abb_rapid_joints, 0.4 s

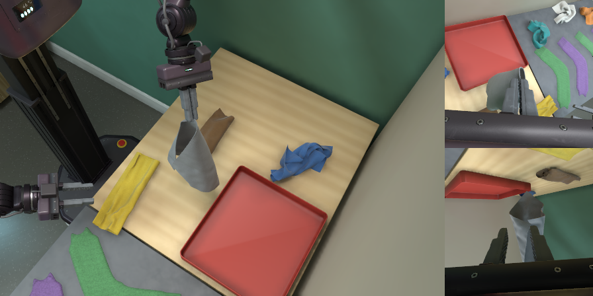R joints -42 21 17 102 -50 20 -2, 327 -221 983, 68 67 -31, -70 71 0, 32. L joints 118 35 -125 119 -31 -11 -37, 507 12 1209, 44 -45 -78, -49 -84 21, 2. Torso joints 946. Base. Camera 817 -382 1957, -24 42 -88, 85 53 2
T_ROB_R: MoveAbsJ [-42.3,21.2,17.0,101.8,-50.3,19.6,-1.7], vmax, fine, tool0;
T_ROB_R: g_MoveTo 31.5;
T_ROB_L: MoveAbsJ [117.7,35.4,-124.9,118.5,-31.4,-10.5,-36.9], vmax, fine, tool0;
T_ROB_L: g_MoveTo 2.3;
Set_torso [946.2];
Set_base [0.0,0.0,0.0];

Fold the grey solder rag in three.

T_ROB_R: MoveAbsJ [-42.1,21.2,16.8,101.4,-50.3,19.7,-1.9], vmax, fine, tool0;
T_ROB_L: MoveAbsJ [118.2,34.2,-125.0,118.3,-32.6,-10.4,-49.7], vmax, fine, tool0;
T_ROB_L: g_MoveTo 0.0;
Set_torso [948.0];
Set_base [-0.1,-0.2,0.0];
